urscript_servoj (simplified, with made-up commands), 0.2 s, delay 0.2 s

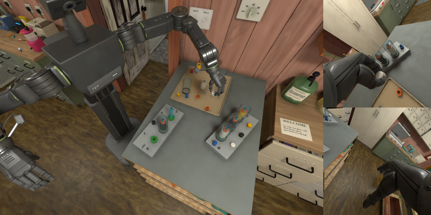R joints 109 113 -81 140 -92 79 -152, 324 -382 1174, 0 0 -100, 100 0 0, 81, tips 13 -10 103, 18 89 104, 3 90 105, -11 90 102, -24 88 86. L joints 107 72 -113 105 73 -50 34, 548 345 1070, 0 1 -100, -99 11 0, 17, tips 12 -22 104, 20 -52 105, 6 -52 105, -8 -34 48, -18 -34 44. Torso joints 800. Base. Camera 697 -198 1651, -41 41 -81, 75 67 -4
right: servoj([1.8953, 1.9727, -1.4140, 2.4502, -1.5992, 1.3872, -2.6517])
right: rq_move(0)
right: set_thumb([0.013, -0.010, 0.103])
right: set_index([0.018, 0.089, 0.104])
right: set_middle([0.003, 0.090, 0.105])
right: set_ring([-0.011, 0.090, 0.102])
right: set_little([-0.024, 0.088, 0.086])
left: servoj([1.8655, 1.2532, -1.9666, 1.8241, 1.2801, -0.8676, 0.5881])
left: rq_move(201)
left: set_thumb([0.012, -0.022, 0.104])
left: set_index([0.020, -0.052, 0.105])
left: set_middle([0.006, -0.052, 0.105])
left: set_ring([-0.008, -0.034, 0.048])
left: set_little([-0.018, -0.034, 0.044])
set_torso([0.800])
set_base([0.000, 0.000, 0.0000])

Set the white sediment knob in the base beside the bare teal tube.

right: servoj([1.8947, 1.9752, -1.4164, 2.4517, -1.6008, 1.3843, -2.6524])
left: servoj([1.8692, 1.2308, -1.9411, 2.0490, 1.3462, -0.8453, 0.4505])
left: rq_move(248)
left: set_thumb([0.014, -0.038, 0.101])
left: set_index([0.019, -0.044, 0.103])
left: set_middle([0.005, -0.046, 0.102])
set_base([0.000, 0.000, -0.0002])
